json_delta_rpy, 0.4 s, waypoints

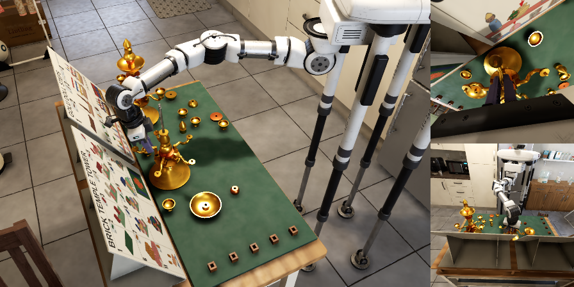R 810 249 161, -25 -3 -97, 13 -99 0, 9. Base. Camera 577 1128 1058, 1 -71 -71, -100 -1 -1

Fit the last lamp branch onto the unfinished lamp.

{"arm": {"position": {"x": -0.1, "y": 2.0, "z": -13.2}, "grip": 0.00}, "base": {"forward": -0.1, "left": 0.2, "turn_left": 0.0}}
